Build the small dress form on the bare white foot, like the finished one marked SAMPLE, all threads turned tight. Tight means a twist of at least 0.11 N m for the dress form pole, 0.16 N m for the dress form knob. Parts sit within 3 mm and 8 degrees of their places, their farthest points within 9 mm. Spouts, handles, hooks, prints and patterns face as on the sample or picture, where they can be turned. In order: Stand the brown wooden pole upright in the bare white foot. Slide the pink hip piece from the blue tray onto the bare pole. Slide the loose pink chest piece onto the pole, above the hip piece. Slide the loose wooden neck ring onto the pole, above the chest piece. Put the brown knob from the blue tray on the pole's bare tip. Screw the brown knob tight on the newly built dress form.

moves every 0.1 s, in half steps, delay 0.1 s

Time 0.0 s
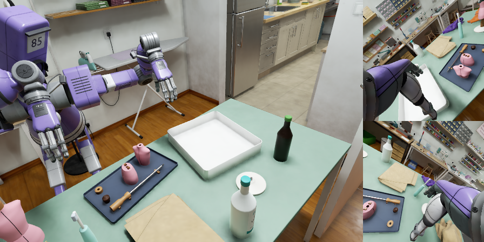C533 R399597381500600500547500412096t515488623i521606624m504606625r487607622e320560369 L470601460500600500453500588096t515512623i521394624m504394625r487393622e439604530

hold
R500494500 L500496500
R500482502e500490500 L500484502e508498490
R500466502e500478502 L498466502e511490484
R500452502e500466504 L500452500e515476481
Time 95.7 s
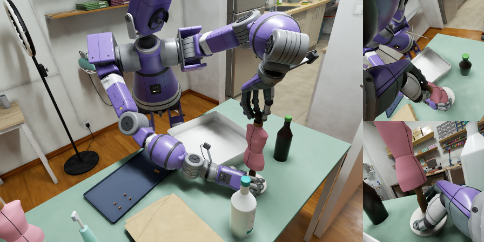C533 R548655388577553535553476419065t516507624i521587625m504587625r488587621e441617432 L548588387506598484538483409018t516471625i522439626m504437625r488444622e552541442

Rt482499498 Lt500501500i500499500r500498500
Lt499502500i500498500m500498500r500497500
Lt500503500i500498500m500497500r500497500
Rt482498498 Lt499505500i500493499m500494500r500493500
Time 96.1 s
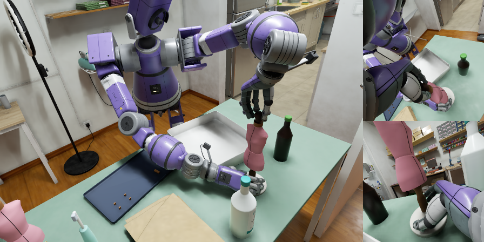C533 R548655388577553535553476419065t516507624i521587625m504587625r488587621e441617432 L548587387506599484534483408022t516474625i522436626m504436625r488441622e551540441

Lt499503500m500496500r500490500
Lt499501500m500497500r500490500
Li499499500r500494500
L504502498500496500500
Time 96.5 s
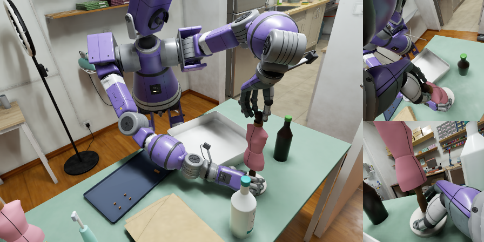C533 R548655388577553535553476419065t516507625i521587625m504587625r488587621e441617432 L548587387506599484534483408031t516477625i522430625m504431625r488431622e551540441

Rt482497498 L502502498500478500500t500499500
L502502498500456500500
L500504498500426500500
L500502498500400500500
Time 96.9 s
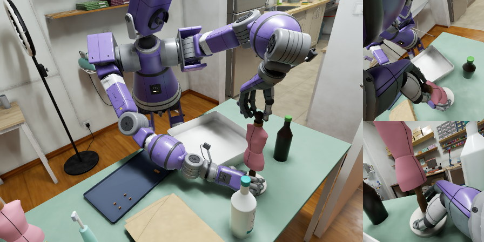C533 R548655388577553535553476419065t516507625i521587625m504587625r488587621e441617432 L548587387510598486552483417030t516476625i521431625m504431625r488430622e552541442

Rt483497497 L500502496500386502500
L500502496498380502500
Rt483496497 L500502496500382500500e562516564
L500500496500380500500
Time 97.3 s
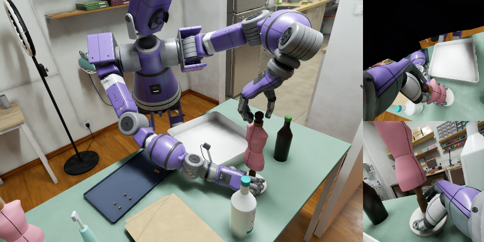C533 R548655388577553535553476419065t517507624i521587625m504587625r488587621e441617432 L548588387518598496596482480030t516476625i521431625m504431625r488430622e561542450

L500500494500382502500e551516568
L500502494498380502500
Rr499500501 L502502494498382502500e538520557
L504500494500382500500e528520545
